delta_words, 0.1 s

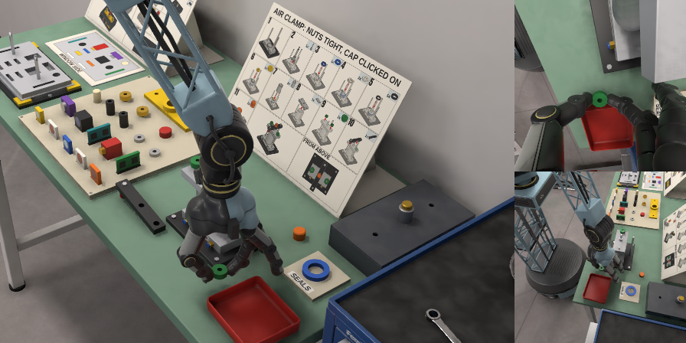R -30 935 978, 0 100 0, 93 0 38, 21, tips 0 -24 175, 30 95 176, 0 20 177, -30 95 176. Base. Camera 981, 2 60 80, 100 -4 0

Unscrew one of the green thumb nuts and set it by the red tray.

R down 3 away 1 tipaway 0 close 14t500516494i500501500m500473488r500501500 B500500500
